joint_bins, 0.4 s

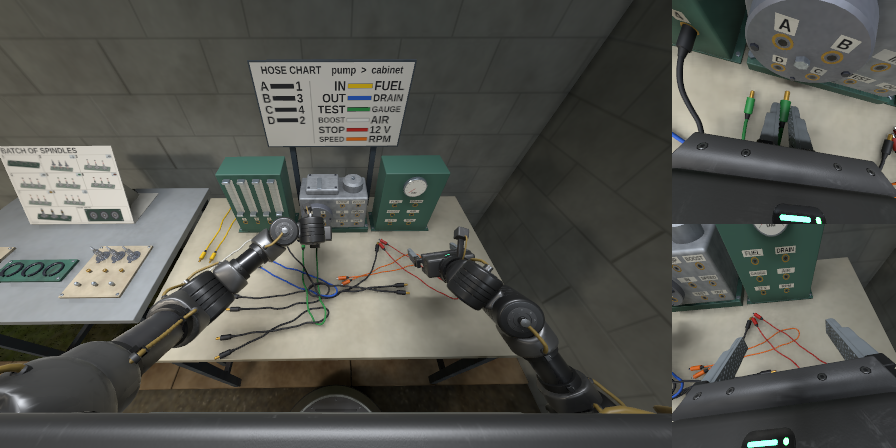R joints 4 32 -17 134 -21 -77 47, 504 -274 189, 81 -2 -58, 7 -99 14, 110. L joints 41 9 -49 78 -37 -74 87, 649 72 71, 57 2 -82, 5 -100 1, 13. Torso joints 873. Base. Head 0 48. Camera 129 1 717, 67 0 -74, 0 -100 0

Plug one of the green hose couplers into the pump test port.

128 126 130 128 124 128 128 255 139 104 111 108 140 124 129 1 128 128 128 128 128 128
